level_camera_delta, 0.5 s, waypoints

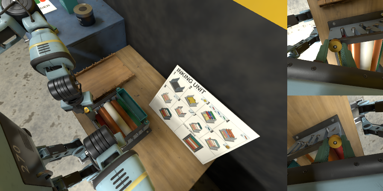R -100 596 48, 0 100 0, -88 0 -47, 29. L -243 597 218, 0 100 0, 96 0 28, 29. Base. Camera 744, 4 89 45, 100 -4 0

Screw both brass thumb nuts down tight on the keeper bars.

R500500500500554500496 L500500502500555500495 B501500500
